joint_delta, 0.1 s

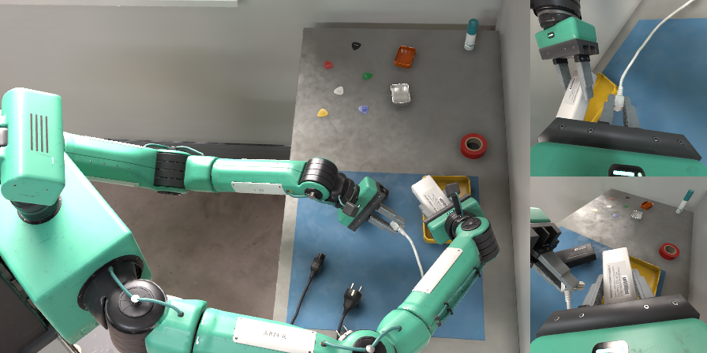R joints 80 53 -94 66 144 -55 85, 742 -344 89, 29 75 -59, 96 -20 21, 50. L joints 45 -16 -51 69 -151 51 -58, 650 -315 61, 44 -71 -55, -72 9 -68, 16. Torso joints 584. Camera 11 -875 1627, 27 46 -85, 77 -63 -9

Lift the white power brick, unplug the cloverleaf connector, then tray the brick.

R500500501500500499499490 L534493486461528514575484
